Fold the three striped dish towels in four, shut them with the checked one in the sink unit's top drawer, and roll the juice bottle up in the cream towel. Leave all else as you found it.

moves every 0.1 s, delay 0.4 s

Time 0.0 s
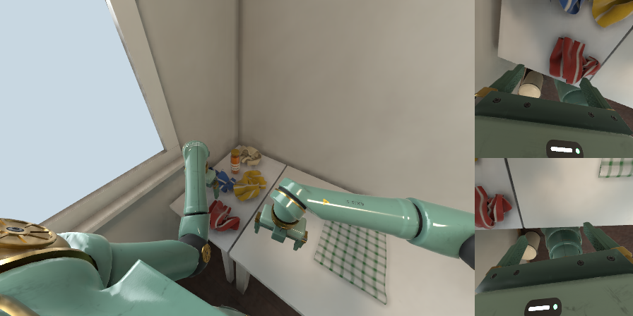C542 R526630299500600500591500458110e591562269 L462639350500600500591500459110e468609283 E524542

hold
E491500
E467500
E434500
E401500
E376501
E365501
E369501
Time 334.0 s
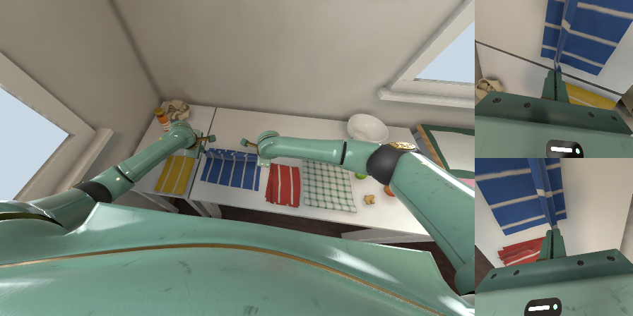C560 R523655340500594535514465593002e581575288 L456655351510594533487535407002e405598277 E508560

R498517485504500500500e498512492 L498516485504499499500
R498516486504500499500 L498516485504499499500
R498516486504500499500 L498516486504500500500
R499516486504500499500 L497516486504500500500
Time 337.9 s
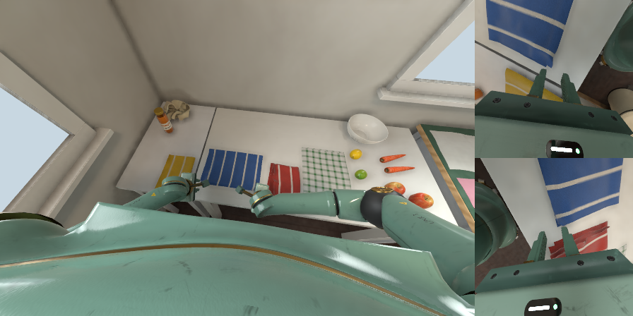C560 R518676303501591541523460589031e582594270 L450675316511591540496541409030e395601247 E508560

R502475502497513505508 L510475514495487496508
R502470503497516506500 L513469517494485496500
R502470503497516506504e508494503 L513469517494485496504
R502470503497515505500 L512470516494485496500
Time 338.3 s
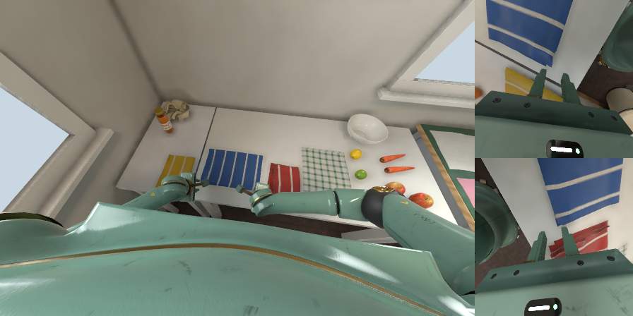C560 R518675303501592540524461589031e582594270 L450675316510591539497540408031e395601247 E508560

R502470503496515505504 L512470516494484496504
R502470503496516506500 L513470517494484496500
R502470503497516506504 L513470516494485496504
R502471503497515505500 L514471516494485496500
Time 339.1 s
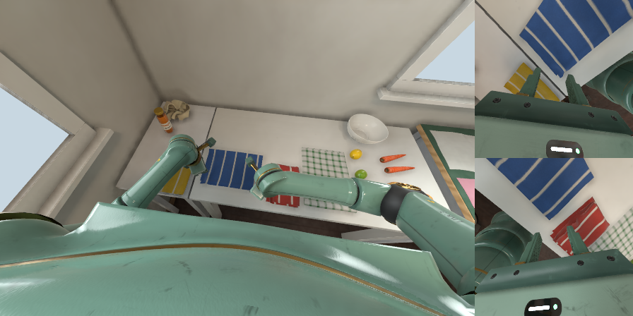C560 R520649306501595530567477571050e589590271 L461649329507596527543521412050e412608257 E508560

R498485505498517503503 L529482515494485499503
R497485505498517503500 L530483515495485499500
R497485505498517503500 L531483515495484499500
R498485506498517503500 L531482516495484498500
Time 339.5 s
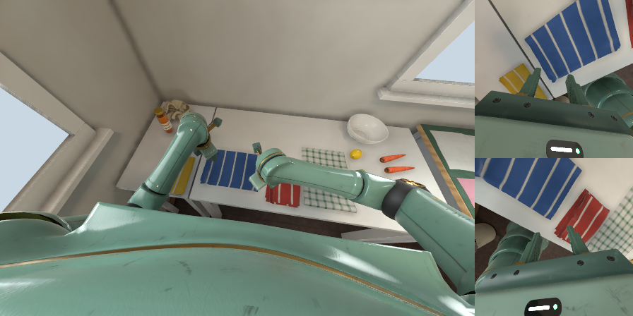C560 R520639308501597525583485553050e589589273 L470639336506598520563512423050e429610266 E508560

R498485505498517503500 L531482516495484498500
R497484505498517503500 L530483515495485499500e530479522
R497484505498517503500 L531483515495485499503e523476525
R497485505498517503500 L530483515495484498500e517474526
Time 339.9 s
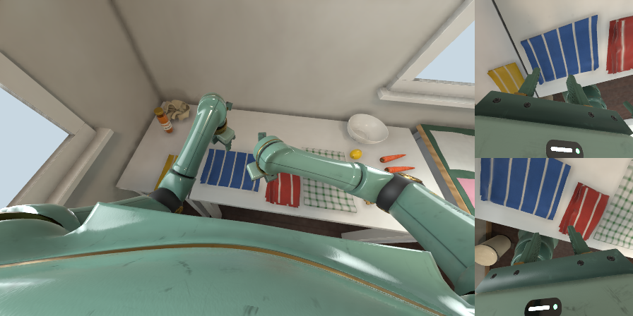C560 R519633310502598522595491531053e587587276 L484632343504599513580504440053e449606275 E508560

R497485505498516504503 L530483515495484498500e511473528
R498485505498516504500 L530483515495485498500e507470530
R498486505497516503500 L529483515496485498500e506469528
R498491503498510501500 L517489509498491498500e503480517
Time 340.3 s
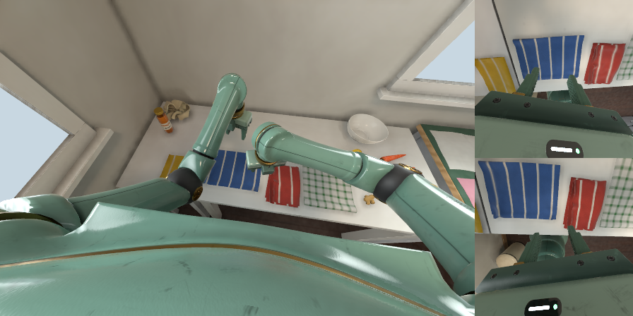C560 R518626312503598518600496506053e585584280 L497625350504600505591498459056e463596285 E508560

L505496503e499494506
L500499500500500499500
hold
L500500500
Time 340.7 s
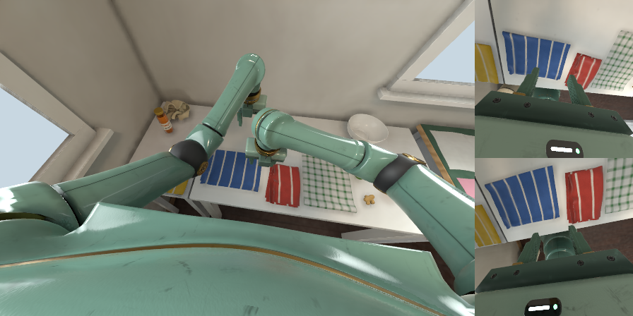C560 R517621314502599514599501485056e584579284 L508619355505600500598495479056e467583297 E508560

hold
hold
R500501500e502498502 L500501499
R500505500e505495506 L500505499e495506503
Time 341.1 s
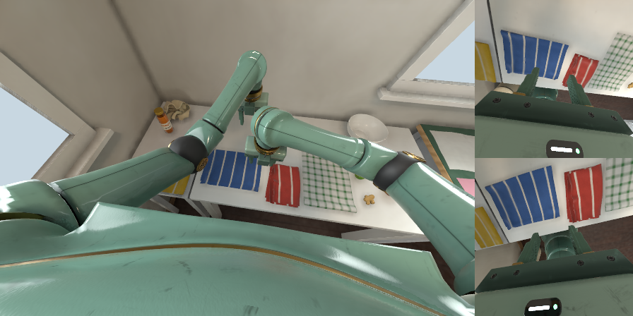C560 R517620314502599514598500482056e584578285 L510617356506600499598494481056e468581299 E508560

R500510500e506495509 L500510500e491511506
R500514500e506500510 L499515501e490516507
R500519500e505505510 L499520500e492521506
R500524500500500501500e504510509 L500525499e495524504
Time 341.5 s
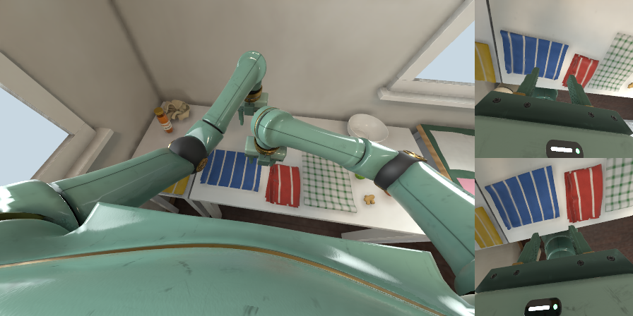C560 R517620314502599513598500482056e584578285 L510618356507600499598493481056e467581299 E508560

R500526500e504512507 L501527500e497525502
R500523500e502513507 L501523500e497523503
R500520500e501513507 L500520500e496523504
R500519500e501514507 L499520500e496523505
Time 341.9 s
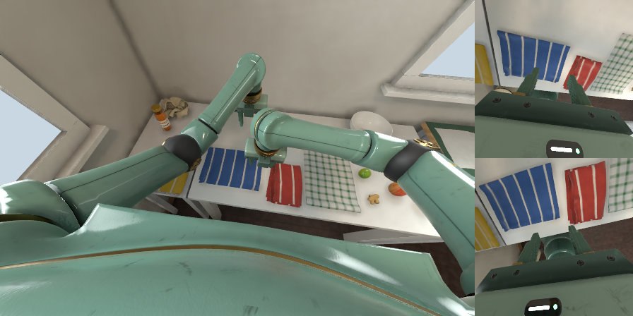C560 R517621313502599514598500482056e586571288 L510618355506600499598494481056e463581300 E508560

R500521500e501515507 L499521499e496524504
R500520500e501514507 L500520500e498523503
R500520500e501514507 L500520500499500500500e498522504
R500519499e501515508 L500520499e497523505
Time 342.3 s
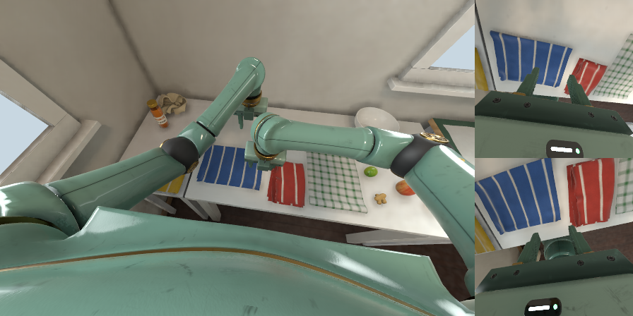C560 R516622311501599514598501482056e586567288 L510620353506600499598494481056e462582299 E508560

R500520499e501516508 L500521499e495525505
R500521500e500516508 L500521500e495525505
R500522500e500516508 L500521500e497525504
R499520499e500515509 L500520500e497525504
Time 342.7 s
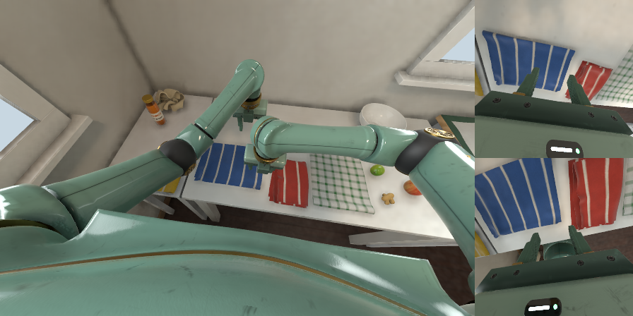C560 R516622308501599513598501482056e587565289 L509620350506600498598493481056e460583298 E508560

R500521499e500516509 L500521499e495525505
R500522500e500516509 L499522500e493524507
R500521500e500514510 L500521500e492523508
R500521500e499514510 L500521499e491522509
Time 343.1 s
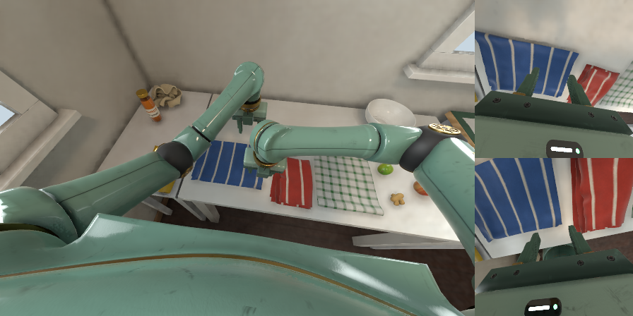C560 R515622305501599513598501482056e587562289 L509620347506600498598493481056e458584297 E508560

R500519500e499513510 L500519499e490521510
R499516500e499511511 L500517500e489519512
R500514499e498508513 L499514500e488517515
R500510499500501500500e498502511 L500509499e491512511
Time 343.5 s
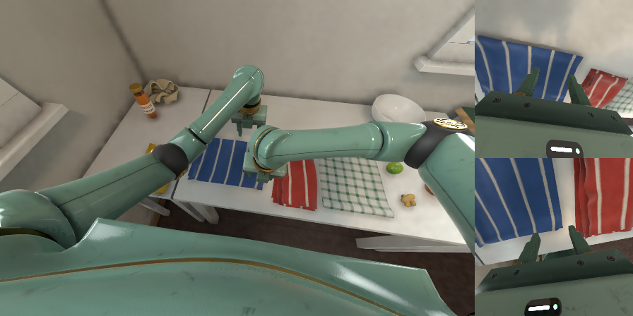C560 R515622302501599514598501482056e586559290 L508619343506600499598493481056e455585296 E508560

Re498496507
hold
R500500499
hold
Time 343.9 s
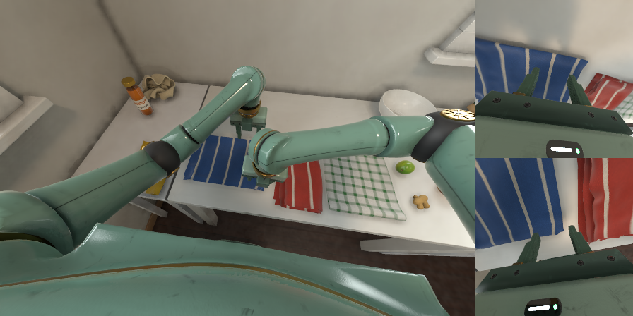C560 R514620298501599513598501482056e586555290 L507617339506600499598494481056e450584297 E508560

hold
R500505500 L509506499500499501500
R500509500 L519512499500499502500
R501511500501500499500 L524515499500500503500
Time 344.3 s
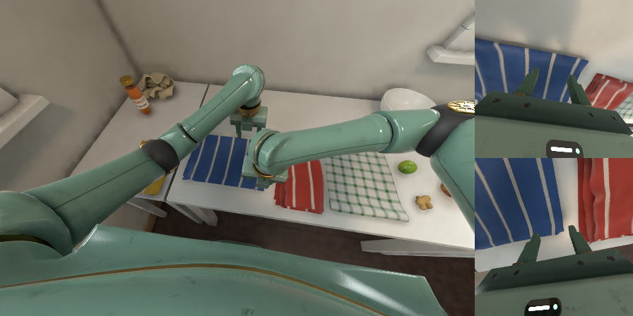C560 R514619297501599513598501482056e585553292 L507616339506600498598493481056e449585299 E508560

R501511500 L523515499500500503500
R500511500 L522514499500500503500
R500511500 L521514499500500503500
R500513500500499502500 L515515499500500503500
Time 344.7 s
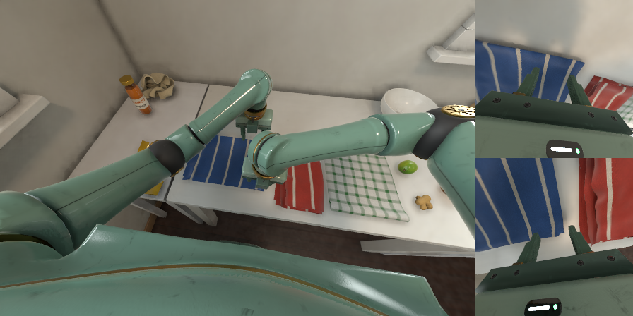C560 R514622297502599513598501482056e585554292 L513620339504600498598495482056e453584298 E508560

R500514500501499504500 L508515499501500503500
R500511500 L503510500501501502500
R500507499 L501506500501500501500
R500504500500500501500 L500504500501500501500
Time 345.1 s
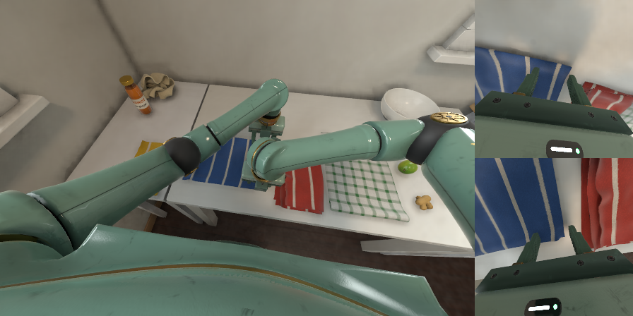C560 R514627298502599514598501482056e584557291 L522627338499600497598500482056e464581297 E508560

R499504500500500501490 L499504499501500501490
R498504500500500501500 L498503500
R496504500500500501491 L495503501500500501491
R494504500 L493503501
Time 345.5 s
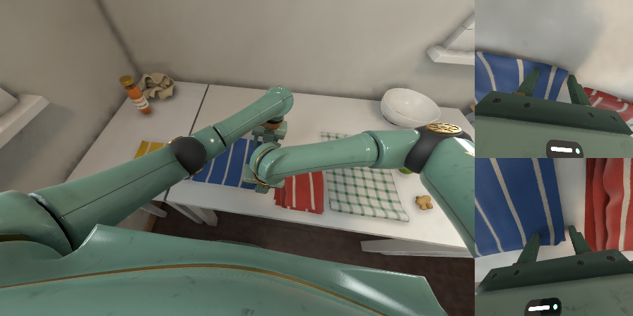C560 R514631298499599515598504482056e586562289 L523631338496600498598504482056e467579296 E508560

R494504501500500501490 L491503501500500502490
R492504501500500502500 L491503502500500503500
R494504501500500502492 L492502502500500503490
R494504501501500503500 L491503502500500504500
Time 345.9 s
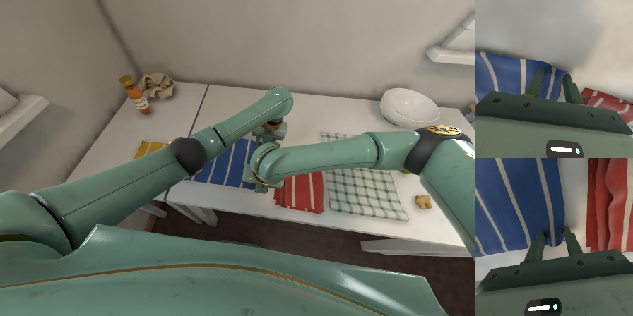C560 R513631298497599515598506482038e586562288 L522631339495600499598504482038e467580296 E508560

R494504501501500503493 L492503501500500504494
R494504501 L492503501
R494504501500500501493 L491503501500499502493
R492504502500500501493 L489503502500499502493
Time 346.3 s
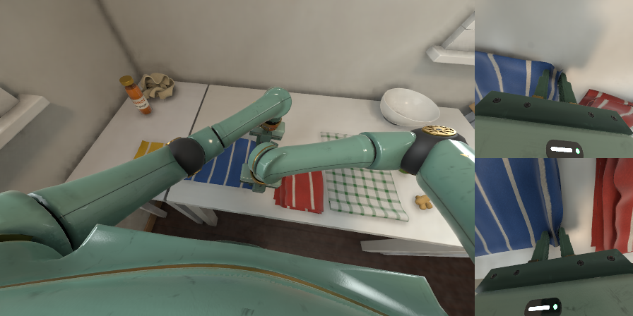C560 R511631299494599515598508483020e585563289 L520631339493600499598507482020e466580297 E508560

R493504501 L491503501499500501495
R495504500
L497503500
hold
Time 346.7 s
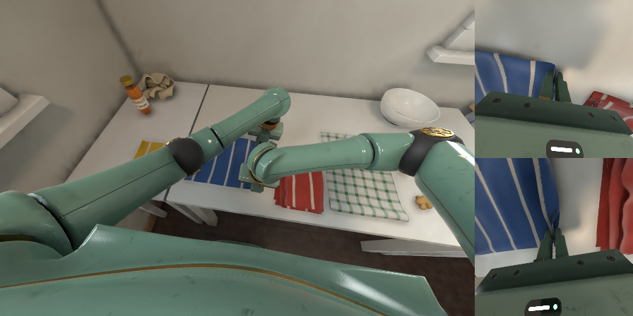C560 R509631299492598516598511483007e585564288 L518631339490600500598509482007e466580297 E508560

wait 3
R496497501 L494495501
R492489501500500499500 L490487502
R489483502 L489482502500500499500
R489480501 L490481501500500499500
